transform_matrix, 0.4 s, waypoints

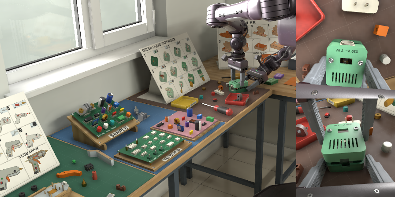R 450 -84 757, 21 87 -45, 97 -23 0, 72. L 459 -45 791, 0 0 -100, 97 -24 0, 65. Base. Camera -827 1508 1478, 75 -56 -36, -62 -78 -6
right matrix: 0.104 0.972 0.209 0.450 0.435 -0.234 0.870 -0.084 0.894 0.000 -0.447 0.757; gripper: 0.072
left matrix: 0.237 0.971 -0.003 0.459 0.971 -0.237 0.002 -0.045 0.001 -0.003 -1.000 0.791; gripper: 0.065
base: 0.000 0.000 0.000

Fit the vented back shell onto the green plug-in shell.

right matrix: 0.104 0.972 0.209 0.450 0.435 -0.234 0.870 -0.084 0.895 0.001 -0.447 0.758
left matrix: 0.237 0.971 -0.003 0.460 0.971 -0.237 0.002 -0.046 0.001 -0.003 -1.000 0.787; gripper: 0.056
